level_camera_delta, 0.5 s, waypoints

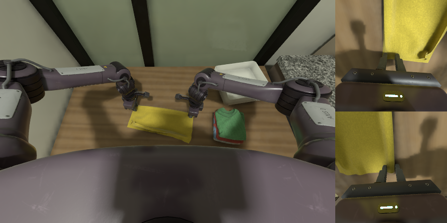R 135 703 325, 0 100 -2, 18 1 98, 23. L -189 703 366, 0 100 0, -17 0 -98, 22. Base. Head 0 64. Camera 721, 0 90 43, 100 0 0

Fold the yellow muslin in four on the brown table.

R500507500500500500498 L500506500 B500500500
